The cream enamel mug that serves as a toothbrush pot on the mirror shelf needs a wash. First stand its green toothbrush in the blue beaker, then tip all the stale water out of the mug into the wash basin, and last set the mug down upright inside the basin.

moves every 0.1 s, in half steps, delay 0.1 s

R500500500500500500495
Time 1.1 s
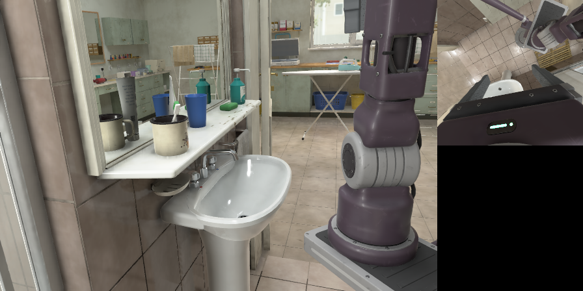C517 R569499413506600501448504415110e558460357

R488502502501494498500
R471506502506484492485
R445510504511470486500
R419514507515454481475
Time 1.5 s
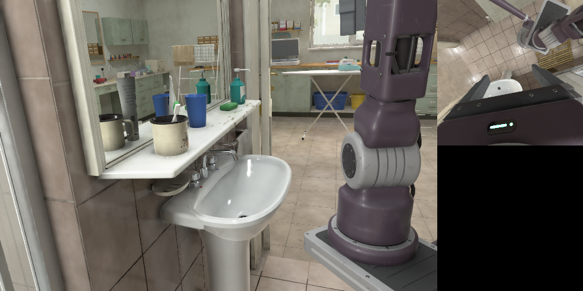C517 R565500413509600504454508412100e558460355

R400518513520442477500
R391522514524436474491
R390524516523432472500
R392524515523428472493
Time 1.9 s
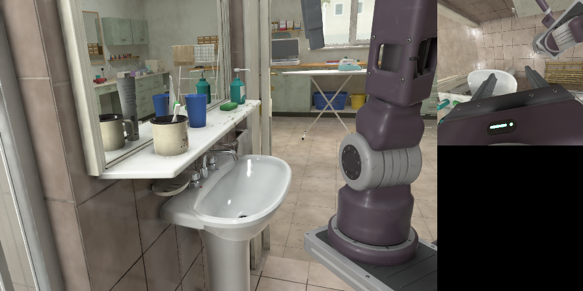C517 R546503416521595523493525403076e559461349

R395526519524426474500
R399528518524426474494
R401528517524426474500
R405528516524426474496
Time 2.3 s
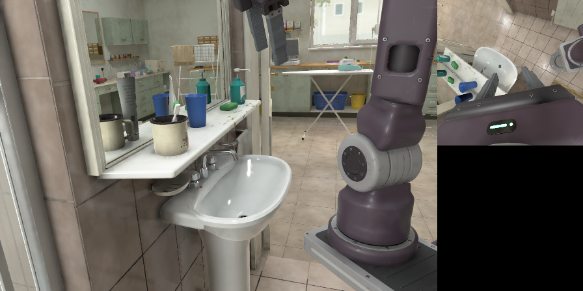C517 R526509419522585548544535417063e560461348

R409528517522426475500
R411530518521426473496
R415530517521426473500
R417532516524426474500
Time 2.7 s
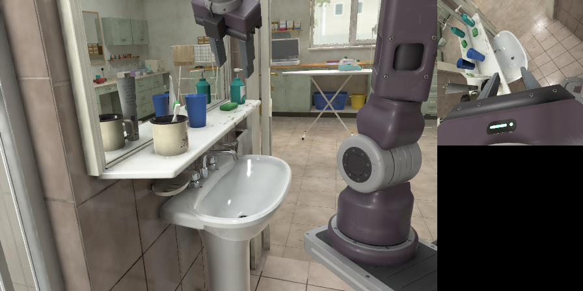C517 R507515423506572569586531460055e560461351

R417534514522424475500
R419534514521424473495
R424534512519428473500
R430534510520432475500
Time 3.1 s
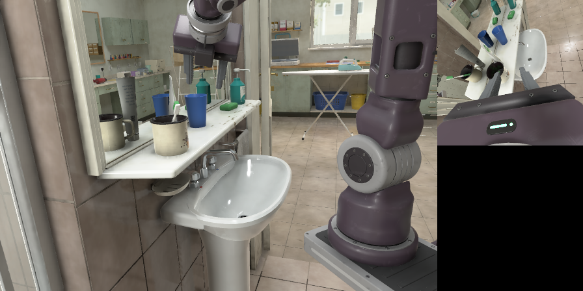C517 R493521425485563576598518504050e560461352

R442530507515444481500
R457524504511458486500
R476514503506474492500
R490506503
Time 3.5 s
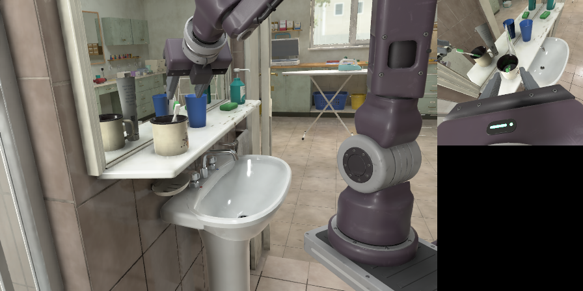C517 R482526426467559574592504538050e558460355

hold
hold
R500500500
R499504502
R494514508501498498500
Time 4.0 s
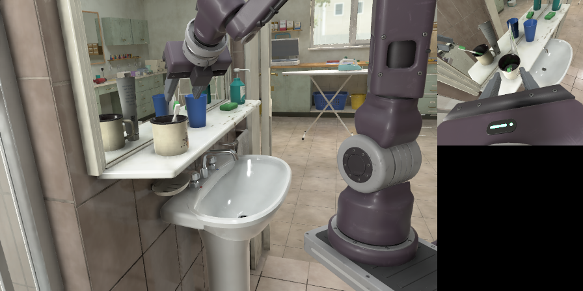C517 R482526426466558573591503541050e558460355

R490526515503496497500
R485534525
R481536535
R479534542
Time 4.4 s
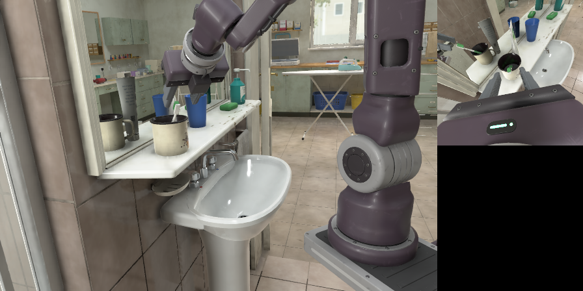C517 R480531429465558574591501542050e555460361

R481530541
R483526534
R487520527
R492512515
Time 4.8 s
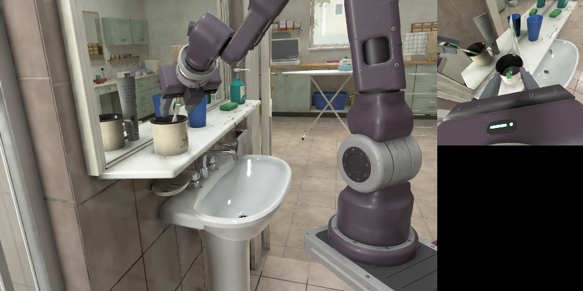C517 R476537437465558574591501542050e550461374

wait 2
R500500500500500500460
R500500500500500500460
R500500500500500500460
hold
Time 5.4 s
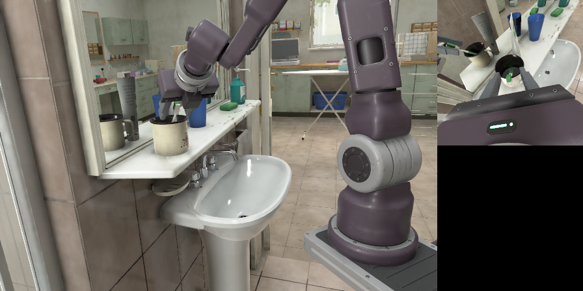C517 R475538439465558574591501542050e548462377

hold
R500500500500500500467
hold
hold
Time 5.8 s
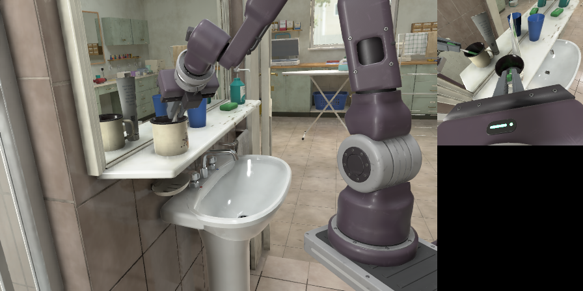C517 R475538439465558574591501542011e548462377

hold
hold
hold
hold
R504482493
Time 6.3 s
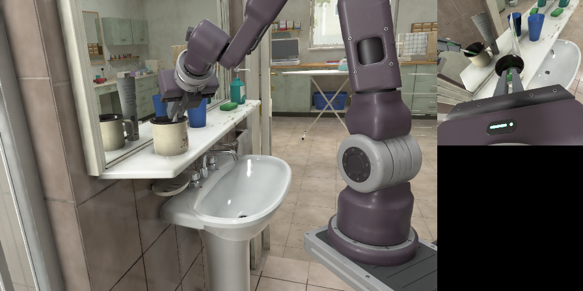C517 R475538439465558574591501542011e548462377

R511462486
R518440478499500498500
R522426475
R522416470498502499500
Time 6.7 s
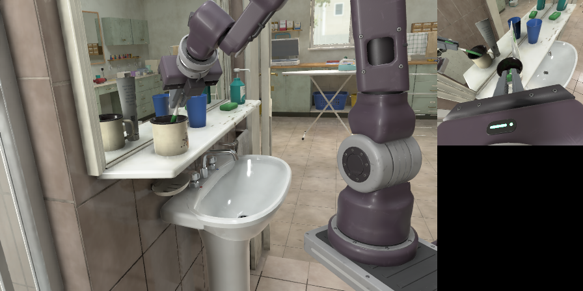C517 R478528435465559573591501542011e554460364

R523414472
R529414485498502499500
R535418506498502499500
R540432542495502497500
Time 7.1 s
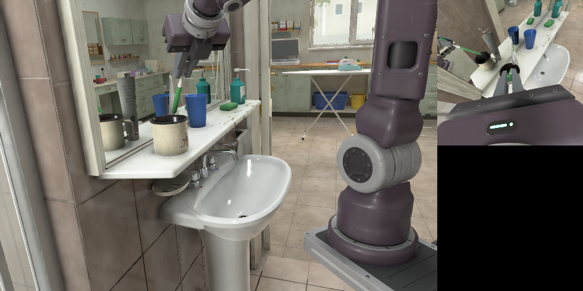C517 R483514432466560572591501542011e559461354

R543448575495502497500
R544464598495502497500
R542474604498502499500
R537480610496502499500
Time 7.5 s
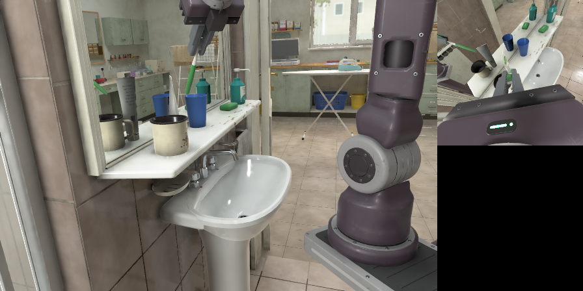C517 R491504446467563570591502542011e560460356

R530486614495502497500
R518494616495504497500
R508502617495504497500
R497508616495504497500
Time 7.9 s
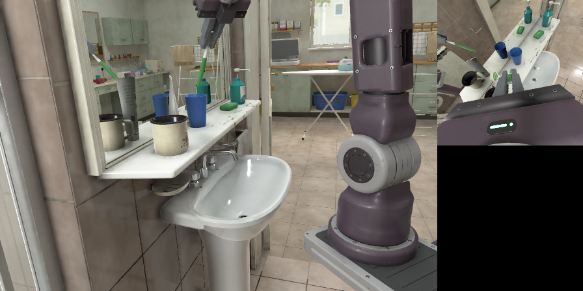C517 R495502467468567567591503540011e554460369

R488514614493502498500
R480518608493502498500
R477522597495502497500
R480520575498502499500
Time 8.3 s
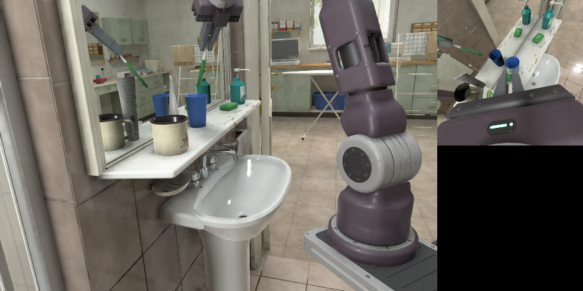C517 R492504488470571563592503540011e545465390

R486514552498502499500
R492508528
hold
R499502502
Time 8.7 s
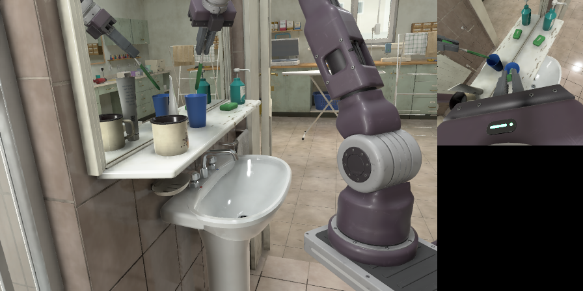C517 R490506497471573562592503539011e539472402

hold
hold
R497516509496500499500
R492532517491500497500
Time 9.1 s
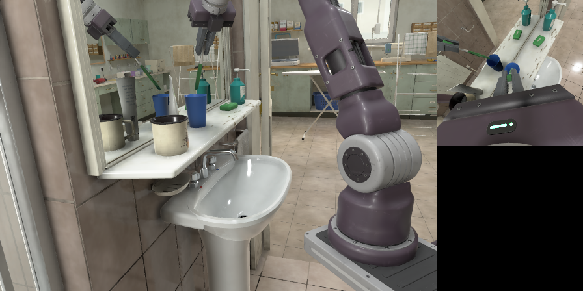C517 R490507497471573563592503539011e539472402

R487550527486500494500
R486558529485500492500
R488564529485500492500
R488560524490500495500
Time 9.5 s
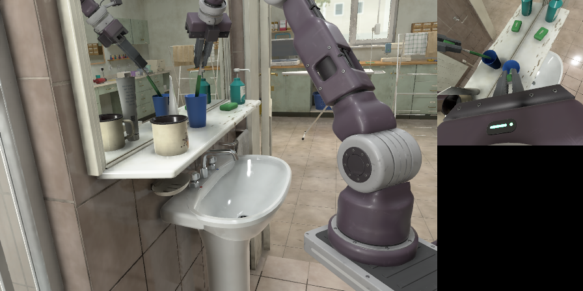C517 R488516502475579555592503538011e535479411

R491558519493500496500
R492552517493500498500
R494546514495500497500
R495536510498500499534
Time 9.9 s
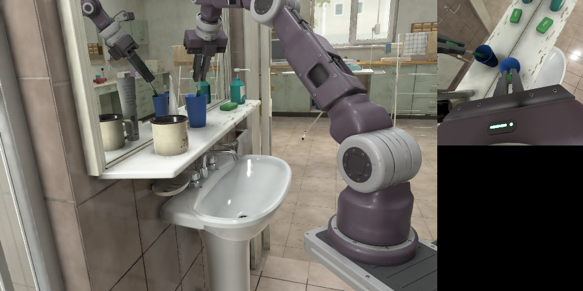C517 R486527506477583551592503538011e530486418

R497522505498500499500
hold
hold
hold
